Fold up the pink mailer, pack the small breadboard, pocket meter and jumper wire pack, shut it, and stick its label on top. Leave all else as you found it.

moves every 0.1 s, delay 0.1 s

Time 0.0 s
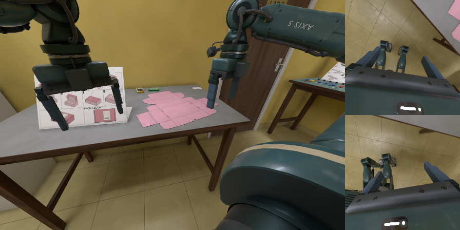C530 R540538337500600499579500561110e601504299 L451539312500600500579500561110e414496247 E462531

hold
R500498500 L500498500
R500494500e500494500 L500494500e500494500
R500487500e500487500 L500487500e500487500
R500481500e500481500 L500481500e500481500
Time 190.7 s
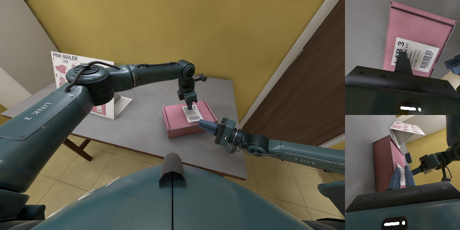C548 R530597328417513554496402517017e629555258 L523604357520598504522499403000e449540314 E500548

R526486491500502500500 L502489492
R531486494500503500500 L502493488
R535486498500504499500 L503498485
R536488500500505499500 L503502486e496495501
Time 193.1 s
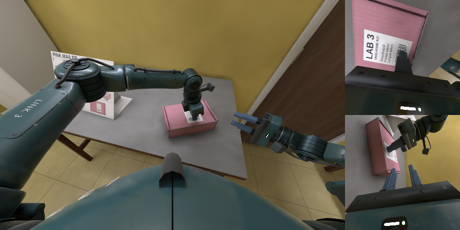C548 R560586326425514564496401517033e634537237 L526603339520598504522500403000e444536314 E500548

L482464494e478477499
L468468490e464480497
L457474487e455481494
L453479485
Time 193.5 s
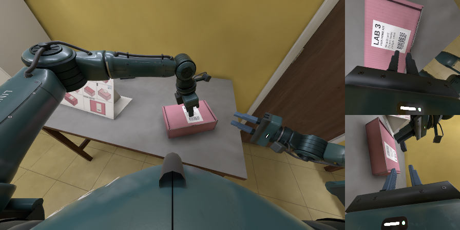C548 R560586326425514564496401516033e634537237 L515590336521598505523500403028e431527313 E500548

L453482485
L456484486
L463487488
L473491491
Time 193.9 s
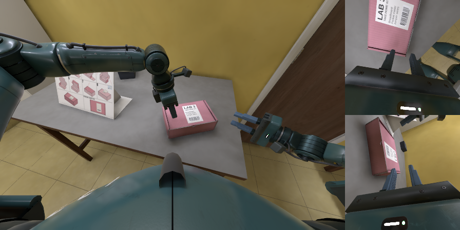C548 R560586326425514564496401516033e634537237 L497583330521598505523500403040e413524307 E500548

L485495495
hold
hold
hold
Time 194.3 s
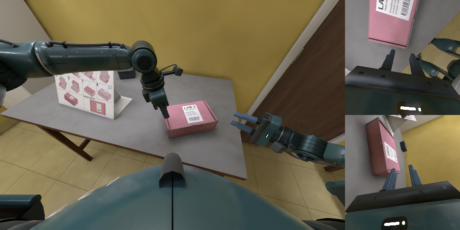C548 R560586326425514564496401517033e634537237 L493582329521598505523500403040e409524306 E500548

hold
hold
hold
hold
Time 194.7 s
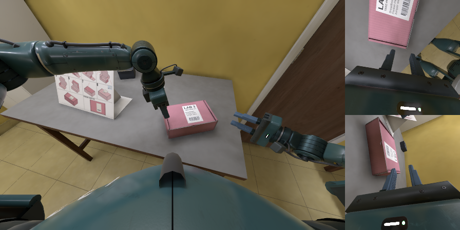C548 R560586326425514564496401517033e634537237 L493582329520598505522500403040e409524306 E500548

hold
hold
hold
hold
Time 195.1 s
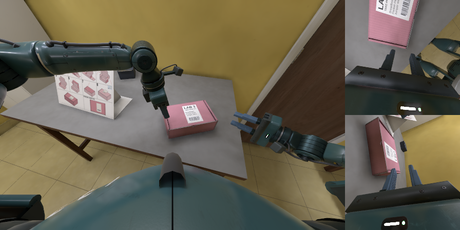C548 R560586326425514564496401517033e634537237 L493582329520598505523500403040e409524306 E500548

done
